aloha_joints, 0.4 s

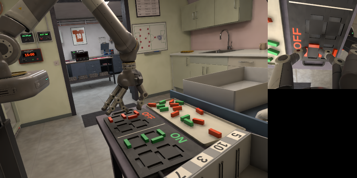R joints -24 40 -31 116 24 41 126, 528 -27 65, -3 -1 -100, -98 -20 3, 37, tips 0 -31 176, 30 123 158, 0 30 178, -30 125 157. Torso joints 842. Camera 398 -765 337, 19 95 -24, 97 -22 -11
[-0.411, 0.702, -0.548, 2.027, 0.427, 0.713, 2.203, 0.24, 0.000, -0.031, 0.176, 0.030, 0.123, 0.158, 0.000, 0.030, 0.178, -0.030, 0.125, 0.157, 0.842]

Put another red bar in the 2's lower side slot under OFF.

[-0.436, 0.764, -0.493, 1.836, 0.295, 0.819, 2.105, 0.13, 0.000, -0.022, 0.176, 0.030, 0.125, 0.157, 0.000, 0.020, 0.178, -0.030, 0.124, 0.156, 0.841]
